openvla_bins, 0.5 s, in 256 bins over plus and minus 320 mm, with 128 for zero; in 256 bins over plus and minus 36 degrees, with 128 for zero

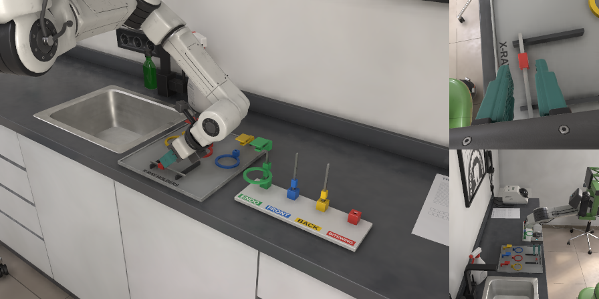R -142 24 1149, -58 40 71, 59 -40 71, 28. Base. Camera 647, 1 -87 -50

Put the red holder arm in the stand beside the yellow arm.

127 135 132 127 128 127 75 128 128 128
